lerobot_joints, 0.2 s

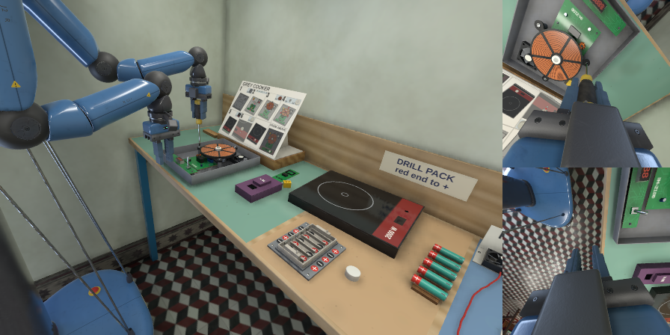R joints -16 -12 117 0 -105 -82, 349 -138 972, 0 0 -100, 99 15 0, 24. L joints -17 30 75 0 -106 -135, 588 62 1041, 0 0 -100, -47 88 0, 30. Torso joints 845. Base. Camera 80 -840 1295, 61 67 -43, 76 -65 7
{"right_j1.pos": -16.2, "right_j2.pos": -11.6, "right_j3.pos": 117.0, "right_j4.pos": -0.1, "right_j5.pos": -105.2, "right_j6.pos": -82.3, "right_grip.pos": 26, "left_j1.pos": -16.7, "left_j2.pos": 30.4, "left_j3.pos": 75.1, "left_j4.pos": 0.1, "left_j5.pos": -105.5, "left_j6.pos": -135.0, "left_grip.pos": 32, "t1.pos": 845.0, "forward.pos": 0.0, "left.pos": 0.0, "turn_left.pos": 0.0}

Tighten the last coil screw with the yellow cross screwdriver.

{"right_j1.pos": -16.2, "right_j2.pos": -11.7, "right_j3.pos": 117.1, "right_j4.pos": -0.2, "right_j5.pos": -105.2, "right_j6.pos": -82.2, "right_grip.pos": 26, "left_j1.pos": -16.7, "left_j2.pos": 30.2, "left_j3.pos": 76.3, "left_j4.pos": 0.1, "left_j5.pos": -106.4, "left_j6.pos": -128.6, "left_grip.pos": 0, "t1.pos": 844.8, "forward.pos": 0.1, "left.pos": 0.0, "turn_left.pos": 0.0}
